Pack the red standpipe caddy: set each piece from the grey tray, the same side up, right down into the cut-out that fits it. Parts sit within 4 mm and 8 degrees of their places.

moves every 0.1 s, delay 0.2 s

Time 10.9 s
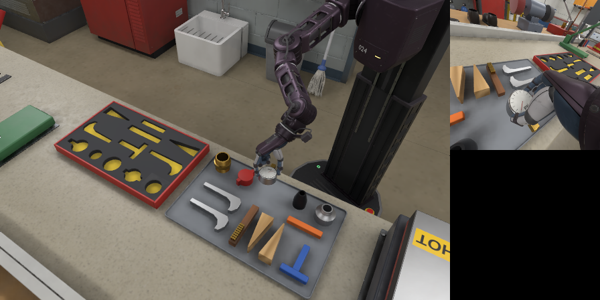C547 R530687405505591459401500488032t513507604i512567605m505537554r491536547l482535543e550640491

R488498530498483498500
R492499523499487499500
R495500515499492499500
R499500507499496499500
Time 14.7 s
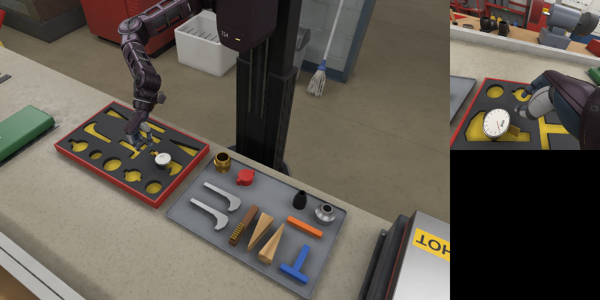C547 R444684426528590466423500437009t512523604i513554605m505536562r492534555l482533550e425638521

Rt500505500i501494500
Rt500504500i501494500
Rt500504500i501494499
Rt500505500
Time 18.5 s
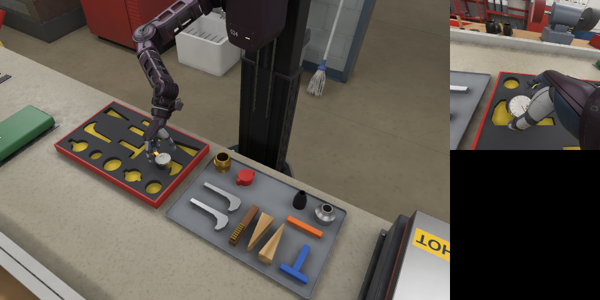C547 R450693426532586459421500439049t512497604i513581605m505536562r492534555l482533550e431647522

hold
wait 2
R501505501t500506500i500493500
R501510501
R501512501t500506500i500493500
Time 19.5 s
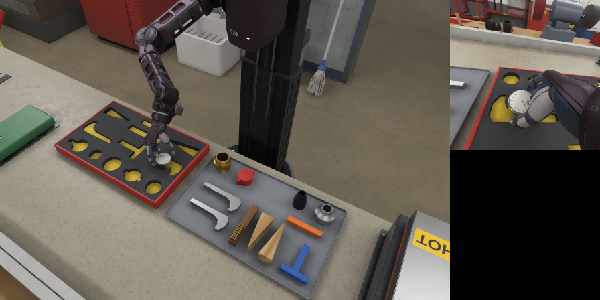C547 R449698426532586459421500439036t512505604i513571605m505536562r492534555l482533550e432650522

Rt500502500i500497500
Rt501506500i501492500m500500498r500500498l500500498
Rm500500497l501500498
Rt501507500i501492500r500500497
R502497500t501512500i501488499m500500497l501500498
R502491500t501513499m500500497r500500498
R497485502500497499500t501514499i501487498r500500498l500500498
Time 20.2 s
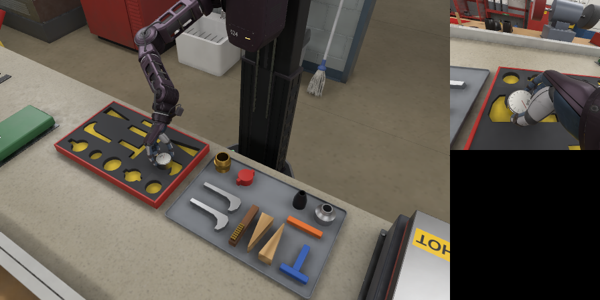C547 R449698426532586459421500439033t513507604i513568605m505536560r492534553l482533548e432649522

R489479505500491497500m500500497r500500498l500500498
R482482508500486496500r500500498
R478489510500483495500m500500498r500500498l500501498
R481496508500485495500m500500498r500501498e489482509
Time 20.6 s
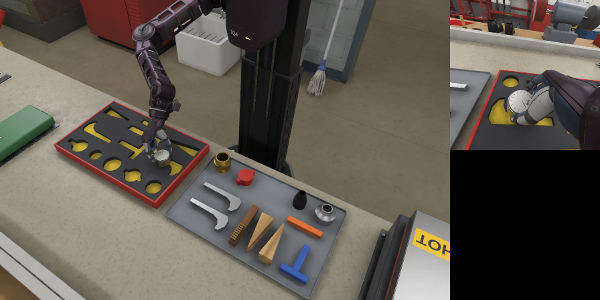C547 R448694427535585461424501435032t513507605i513567605m505537557r492534551l482533546e429646523

R486498506500489497500e493486505
R492498503500494498500e497493501
Rt501513499m500501499r500501499l500501499e499497501
hold
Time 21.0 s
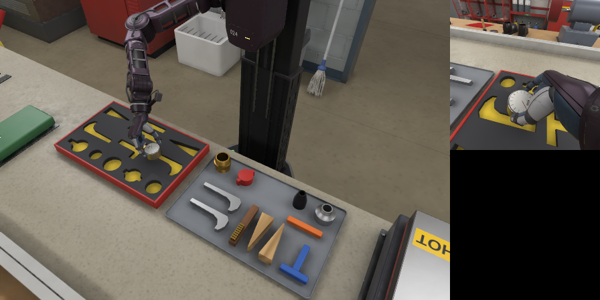C547 R440691430548583470439506421032t512508605i513567605m505537554r492534549l482534544e424639527

hold
hold
B503499497
B514494487
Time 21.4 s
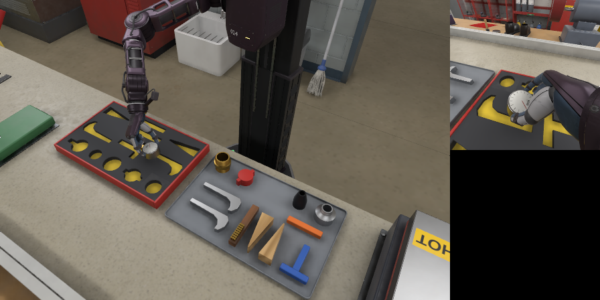C547 R439691430549582471441506419032t512507605i513567605m505538553r492535548l482535543e424638528

B528488475
R496502499500500500500 B541482464
B549478457
B550477456
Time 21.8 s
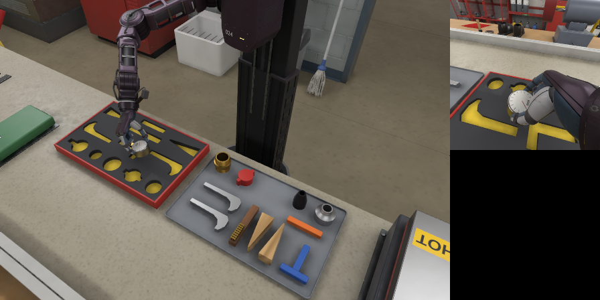C547 R426690432547582468437506423032t512507605i513567605m505538553r492535548l482535543e418638529

B546479459
B538483466
B526489477
hold
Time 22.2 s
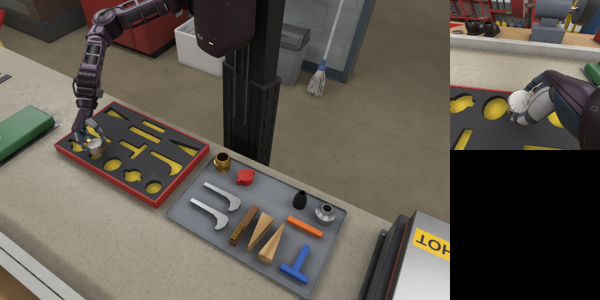C547 R389692437543582462428506431032t512507605i513567605m505538553r492535548l482535543e395638535

hold
hold
hold
hold
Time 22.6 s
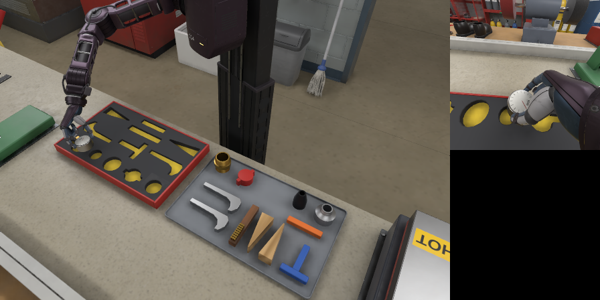C547 R383691438542582461426506433032t512507605i513567605m505538553r492535548l482535543e388638537

hold
hold
hold
R498499503500497499500
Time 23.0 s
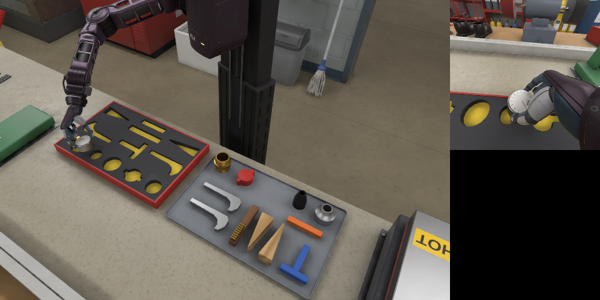C547 R383691438542582461426506433032t512507605i513567605m505538553r492535548l482535543e388638537

R493500506501494498500
R485500510501489497500
R481499512501485496500
R482502512500484496500
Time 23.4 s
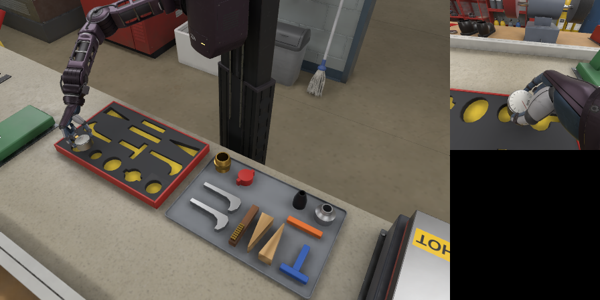C547 R381691440546582465430508429032t512507605i513567605m505538553r492535548l482535543e388638537

R486505511500485497500
R492508507500490498500
R498507502
R501505500
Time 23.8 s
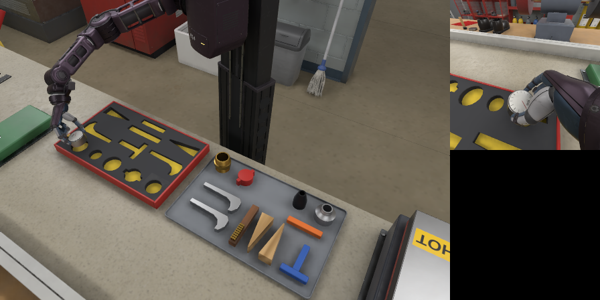C547 R374693445556579476447512416032t512507605i513567605m505538553r492535548l482535543e390643535

hold
hold
hold
hold
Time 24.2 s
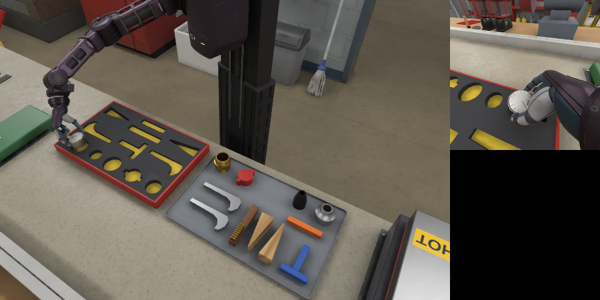C547 R373695446557579477448512415032t512507605i513567605m505538553r492535548l482535543e391645533

R502499500500500502500t502512499i501488498r500501499
R502501501500500504500t501511500i500489499
R502504501501500504500t501510499i500490499
R501505501
R501505500t501509499i501491499
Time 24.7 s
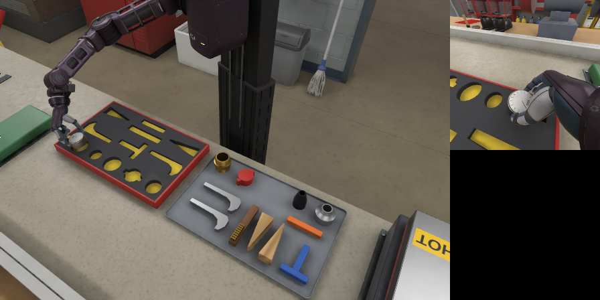C547 R373695446556580476448512415032t513507605i513567605m505538553r492536547l482535543e391645534

R500504500
R498502500
R497501500r500500501
R499501501499500503500t500508500
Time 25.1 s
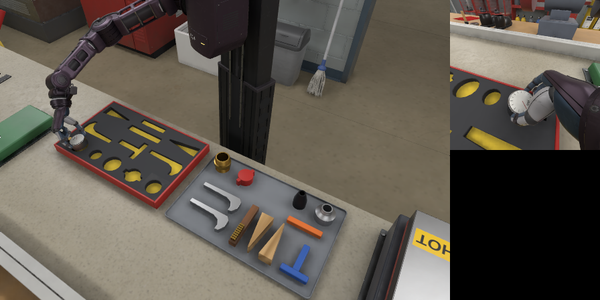C547 R373698446554581477448511416033t513507604i512568605m505538553r492536547l482535543e392646534

R501502501498500506500
R503503501497500509500e495497511
R504503501497500510500
R504503501498500508500
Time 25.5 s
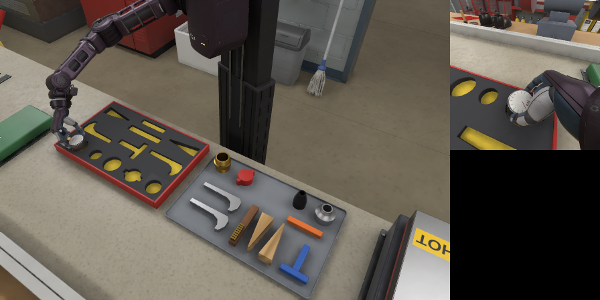C547 R372699446551583476447508415033t513506604i512567605m505538553r492536548l482535543e392646534

R504503501498500506500
R504503500
R503502500
hold
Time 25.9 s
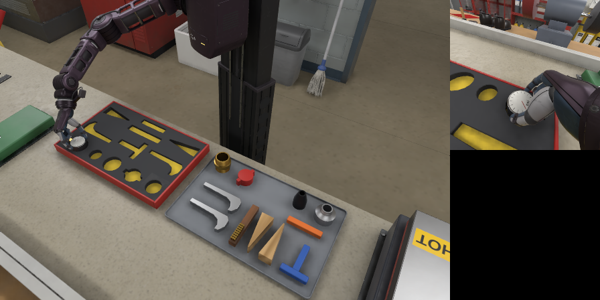C547 R373701446541587473447499415033t513506604i512567605m505538553r492536548l482535543e390645538

hold
Rt499506500i501495500m500500501
R502498500t500502500i500498500m500500501
R502495500t500499500i500501500m500500499
R502489500t500496500i500503500m500500499
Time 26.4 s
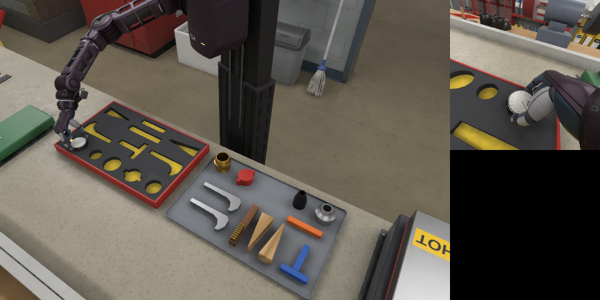C547 R373701446540587473447498415033t512506604i512567605m505538553r492536548l482535543e390645538

R505479504t500494500i500506500m500499500
R510472510t500493500i500511500m500499504r500499504l500499503
R520475521t500497500i500508500m500500505r500499503
R529483530500500499500m500500505r500498505l501498503
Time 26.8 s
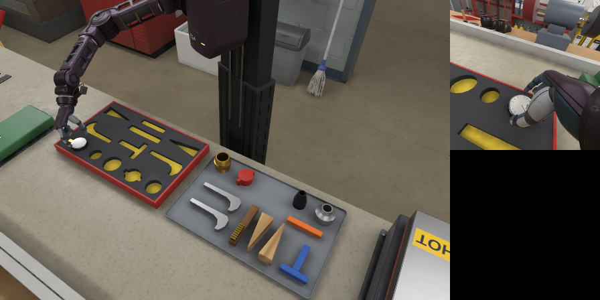C547 R374696447540587473447498415040t512502604i512572605m505537553r492536548l482535543e389643540

R532492534500499498500m500500505r500499504l501498503
R530497532m500500504r500499504e497492534
R523500523m500500503r500500502e499495525
R517500515l500500501e500498516
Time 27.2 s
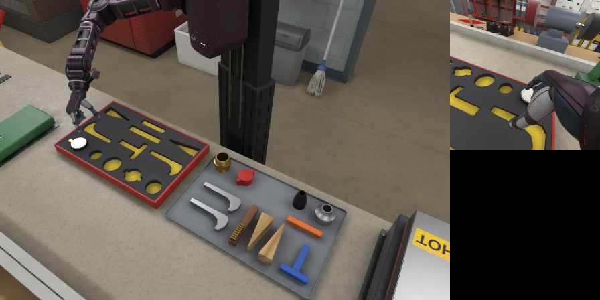C547 R385690459541587472447498415045t512500604i512578605m505537560r492534554l482532548e385636554

R509501507501500499500m500500501
R504500502
Rl500501501
hold
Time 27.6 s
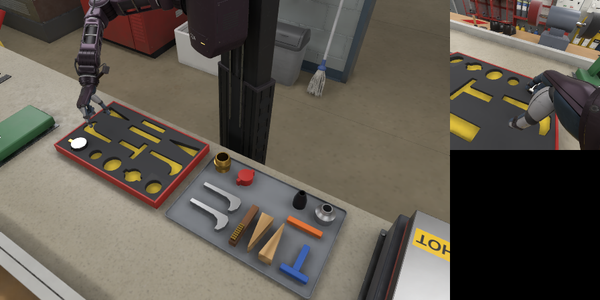C547 R390690465542587473447499415045t512500604i512578605m505537562r492534555l482532549e385635561

hold
B499502500
B497508500
B494517500
B490526500
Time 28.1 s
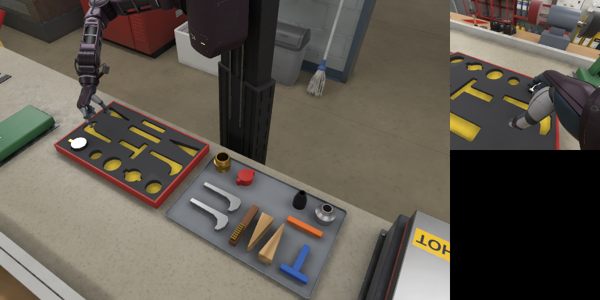C547 R390690464542587473447499415045t512500604i512578605m505537562r492534555l482533550e385634561

B487535500
B484542501
B482549501
B480554500
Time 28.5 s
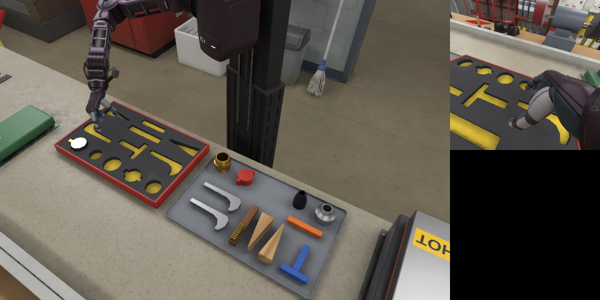C547 R402690457542587473447499415045t512500604i512578605m505537562r492534555l482533550e394634555

B478559500
B477562501
B477564501
B476566500
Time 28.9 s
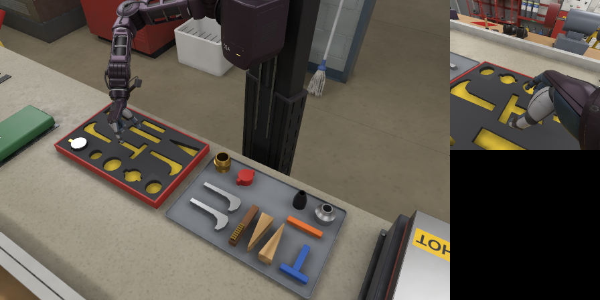C547 R421690446542587473447499415045t512500604i512578605m505537562r492534555l482533550e415634542

B476564500
B476562501
B478559501
B480555500
